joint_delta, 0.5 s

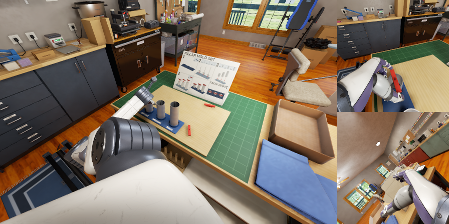R joints -9 23 43 120 -87 47 -145, 471 -401 317, 60 80 3, 78 -60 18, 96, tips 15 -12 123, 21 106 124, 4 106 125, -13 107 122, -28 104 102. L joints -38 32 55 115 10 -80 105, 235 715 107, 47 28 -83, 50 -87 -1, 58, tips 15 4 124, 15 -94 126, 6 -45 63, -10 -43 56, -22 -42 51. Torso joints 770. Base. Head 65 44. Camera 84 75 626, 30 65 -69, 91 -42 0

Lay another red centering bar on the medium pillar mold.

L500514529519522465484500t500500500i500498500m500501511r500503508l501502506 B500500500
